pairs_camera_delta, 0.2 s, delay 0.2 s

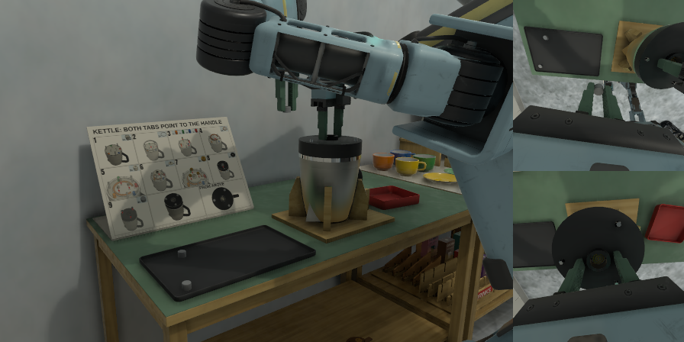R 193 -97 1054, 1 97 24, 71 -18 68, 54. L 67 -146 896, 2 97 23, 89 -12 43, 17. Base. Camera 395, 0 -97 -23

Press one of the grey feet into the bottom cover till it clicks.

R: position x=+9 y=-26 z=+1 | L: position x=+2 y=+1 z=+4 grip=-6
